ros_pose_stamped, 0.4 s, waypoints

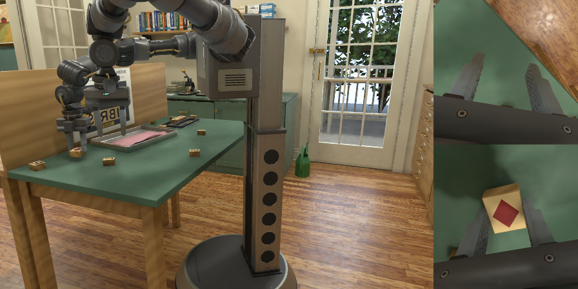R 617 -10 47, 0 0 -100, -97 23 0, 39. L 431 321 183, 0 0 -100, 100 1 0, 51. Base. Camera 288 1190 384, -17 -95 -28, -98 18 -1
right_pose: {position: {x: 0.6168, y: -0.0101, z: 0.0465}, orientation: {x: -0.620, y: 0.784, z: 0.000, w: 0.001}}
right_gripper: {position: 0.0393}
left_pose: {position: {x: 0.4309, y: 0.3205, z: 0.1828}, orientation: {x: 0.705, y: 0.710, z: 0.002, w: 0.001}}
left_gripper: {position: 0.0507}
base: {forward: 0.0000, left: 0.0000, turn_left: 0.000}

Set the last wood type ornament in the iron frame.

right_pose: {position: {x: 0.5781, y: -0.0098, z: 0.0741}, orientation: {x: -0.416, y: 0.909, z: 0.002, w: 0.000}}
right_gripper: {position: 0.0364}
left_pose: {position: {x: 0.4306, y: 0.3201, z: 0.1831}, orientation: {x: 0.705, y: 0.710, z: 0.002, w: 0.001}}
